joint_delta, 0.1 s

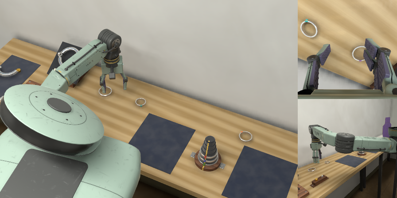R joints -55 98 84 79 -97 -98 -47, 795 152 898, -1 0 -100, -37 93 0, 74. Torso joints 618. Base. Camera -472 -446 2246, 66 23 -72, 31 -95 -2

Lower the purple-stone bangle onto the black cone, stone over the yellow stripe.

R507492516425517513566500 T498 B500500500
